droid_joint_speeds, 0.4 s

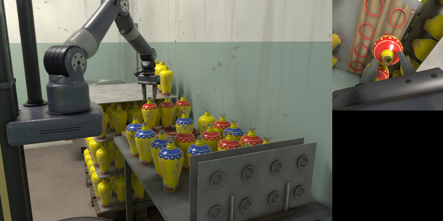R joints -42 58 66 0 55 1, 477 369 216, 1 0 -100, -66 75 -1, 48. Torso joints 472. Base. Camera 25 -1059 504, 35 91 -23, 93 -36 -1

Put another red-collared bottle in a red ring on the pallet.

[0.16, -0.35, 0.29, 0.01, 0.05, -0.01, 0.56, 0.000, 0.000, 0.000, 0.000]
